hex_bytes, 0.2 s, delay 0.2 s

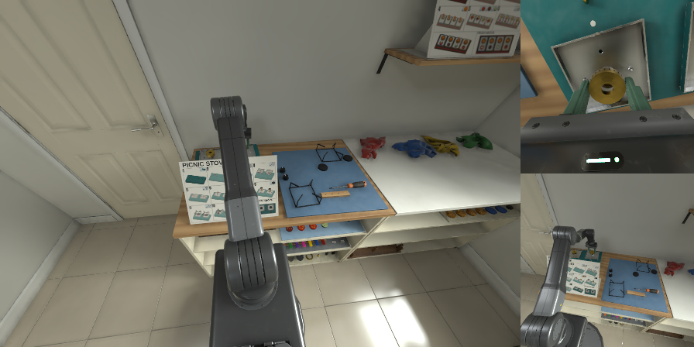R -106 654 857, 0 100 0, -100 0 -2, 52. Base. Head -6 46. Camera 759, 0 72 69, 100 0 0

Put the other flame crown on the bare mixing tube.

8028028358008008009F2800800800800800
